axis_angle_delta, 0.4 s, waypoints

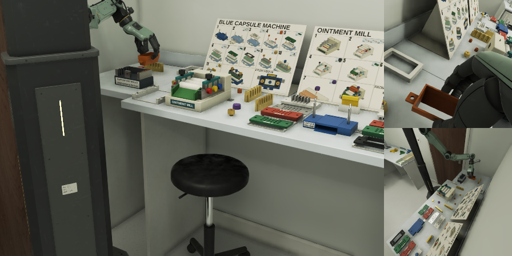R 477 -541 110, 14 -24 -96, -85 -52 0, 45, tips 20 24 149, 30 87 150, 8 87 149, -14 51 69. Base. Camera -1495 245 533, 83 -43 -35, -46 -89 -1

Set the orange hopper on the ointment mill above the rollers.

position: -4.1 -0.4 6.0; rotation: -0.21 0.14 0.97 10.2; gripper: 3.0; thumb: 0.1 1.8 -0.4; index: -0.1 -1.1 -0.2; middle: 0.0 -1.0 -0.3; ring: 0.0 0.1 -0.2
base: 0.0 0.0 0.0
